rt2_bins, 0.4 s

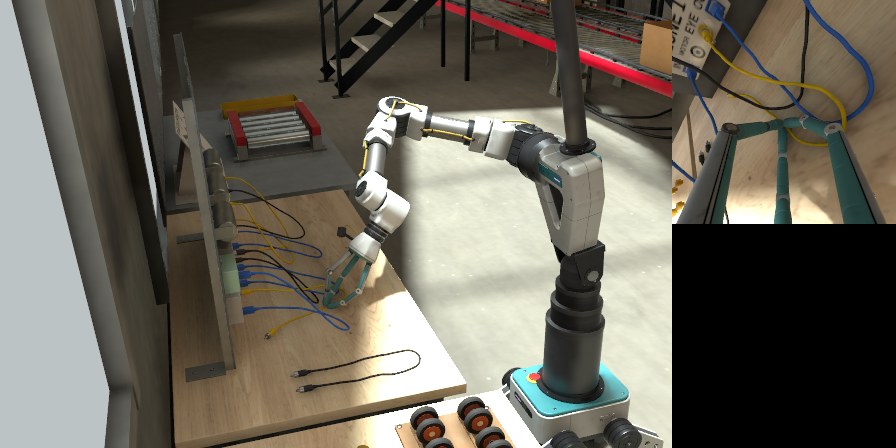R 719 2 12, 66 18 -73, -71 -18 -68, 1, tips 0 -7 200, 7 1 200, -7 1 200. Base. Camera 1006 1561 986, -18 -88 -43, -97 23 -7

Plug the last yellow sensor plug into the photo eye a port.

0 106 129 131 128 128 169 255 128 132 128 126 127 128 131 126 128 128 128 128
